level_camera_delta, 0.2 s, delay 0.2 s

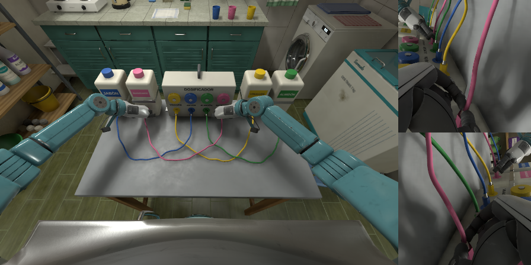R 101 539 466, -1 81 59, -100 0 -1, 0, tips 20 36 104, 19 55 105, 6 45 63. L -243 538 470, 1 80 60, -100 0 2, 0, tips 20 -36 104, 20 -54 106, 6 -45 63. Base. Head 0 56. Camera 579, 0 83 56, 100 0 0

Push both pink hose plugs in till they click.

R504498514502502500500t499509497i501493498m500500502 L499498509501499500500t499497500i500503499m500501501 B500500500
